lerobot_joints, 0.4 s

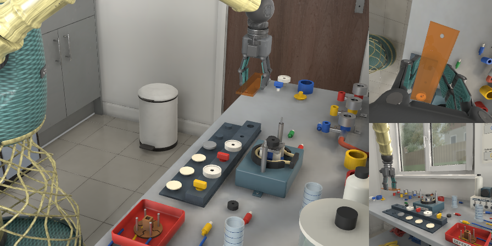R joints 129 2 29 75 -26 -61 -35, 877 -5 170, 0 1 -100, 91 -41 0, 55. Torso joints 554. Camera 680 -1482 747, -1 90 -45, 100 2 1
{"j1.pos": 129.1, "j2.pos": 1.6, "j3.pos": 28.6, "j4.pos": 74.7, "j5.pos": -26.1, "j6.pos": -60.7, "j7.pos": -34.5, "grip.pos": 49, "t1.pos": 553.7}

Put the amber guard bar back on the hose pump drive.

{"j1.pos": 131.2, "j2.pos": 8.6, "j3.pos": 25.6, "j4.pos": 77.9, "j5.pos": -28.2, "j6.pos": -60.8, "j7.pos": -39.5, "grip.pos": 43, "t1.pos": 553.8}
